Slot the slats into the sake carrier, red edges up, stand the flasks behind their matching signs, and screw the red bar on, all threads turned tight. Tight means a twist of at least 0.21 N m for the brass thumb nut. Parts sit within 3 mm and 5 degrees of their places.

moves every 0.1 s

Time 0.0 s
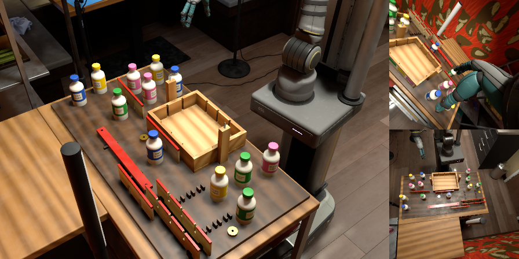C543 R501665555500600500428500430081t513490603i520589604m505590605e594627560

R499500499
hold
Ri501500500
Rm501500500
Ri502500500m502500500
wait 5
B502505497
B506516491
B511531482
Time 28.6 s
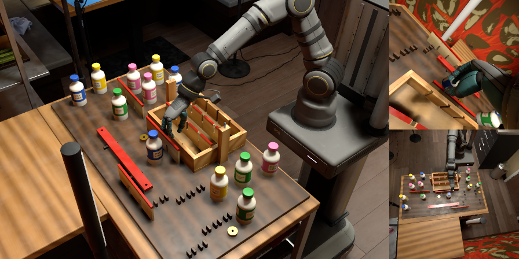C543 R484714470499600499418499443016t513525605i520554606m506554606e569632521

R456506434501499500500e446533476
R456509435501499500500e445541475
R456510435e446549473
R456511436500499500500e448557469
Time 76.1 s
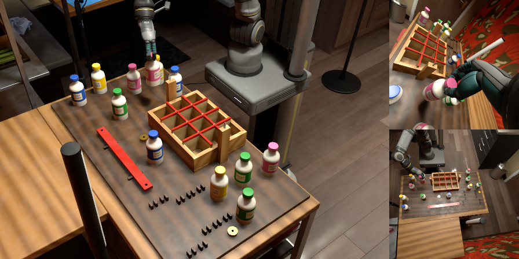C543 R464690540500600500511500401020t513522604i521555605m505555605e534626577

R532438470
R539451464500500500500
R544469459
R544495459
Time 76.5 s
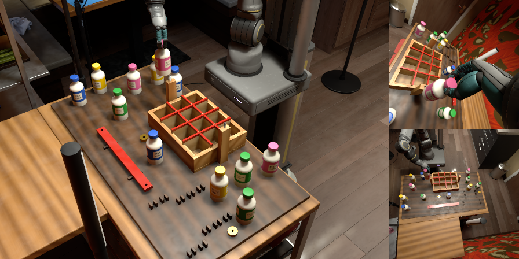C543 R476671529500600500511500401020t513522604i521555605m505555605e541624585

R539519463
R529542472
R519555481
R511555490
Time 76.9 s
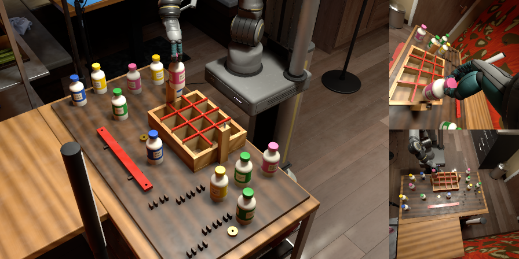C543 R485678520500600500511500401020t513522604i521555605m505555605e544624589

R505547496
R502530499
hold
hold
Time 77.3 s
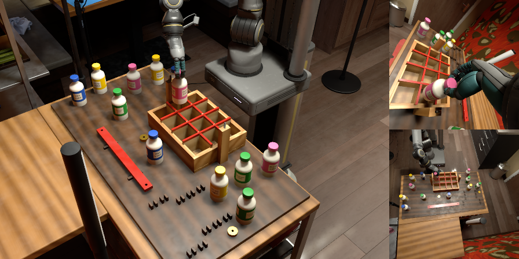C543 R488692518500600500511500401020t513522604i521555605m505555605e543624587

hold
hold
hold
R498502500
R498506500
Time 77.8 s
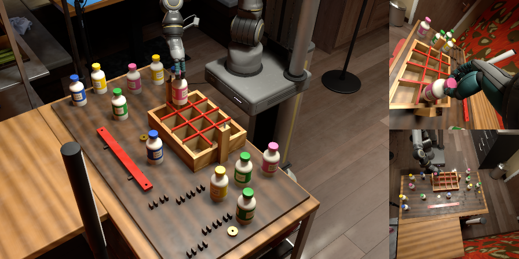C543 R488693518500600500511500401020t513522604i521555605m505555605e543624587

R498515500
R499524500
R499531500
R499535500
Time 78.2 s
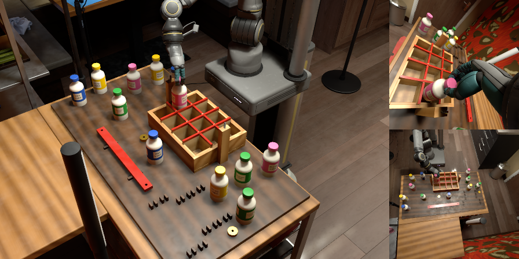C543 R487700518500600500511500401020t513522604i521555605m505555605e542624585

R499534500
R499531500
R499524500
R500518501
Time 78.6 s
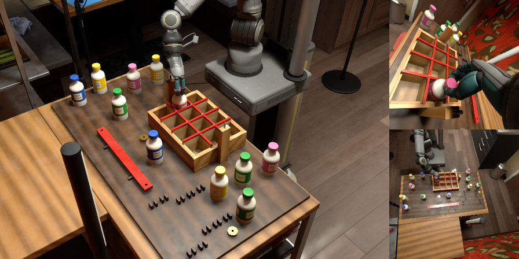C543 R487709517500600500511500401020t513522604i521555605m505555605e539625580

R500511501
R500507500t502522492i498488496m500489495
R499504500t500508498i499496499m500496499
R499503500t500499500i500501500m500501500
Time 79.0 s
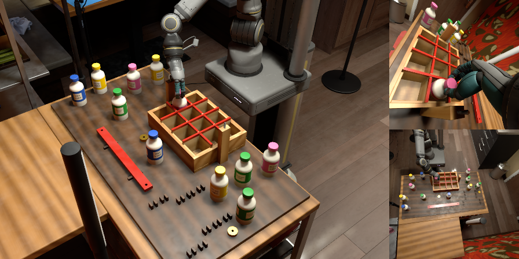C543 R487711518500600500511500401021t513521604i521555605m505555605e539625578

Rt500499500i500502500
Rt500499500i500502500m500502500
Rt500499500i500502500m500502500
Rt500496500i500505500m500506500
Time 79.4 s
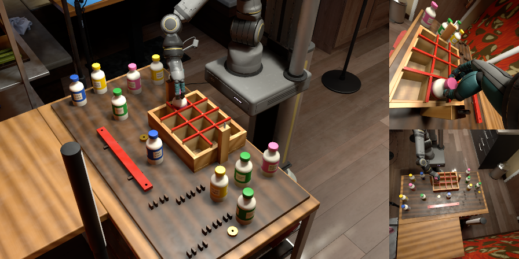C543 R487712518500600500511500401027t512519605i521558605m505558606e539625578

Rt500494500i500506500m500506500
Rt500496500i499505500
hold
Rt500501500
R500498500t500501500m501500500
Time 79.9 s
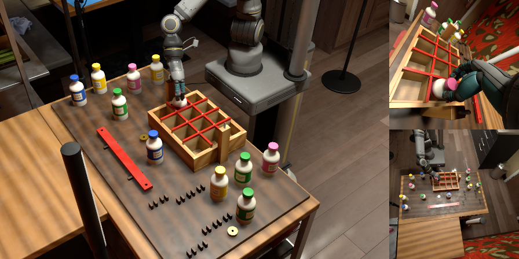C543 R487712518500600500511500401037t512514605i520564605m505564606e538625578

R500489500
R499477501500501500500
R493463507500503500500
R484455514500505500500
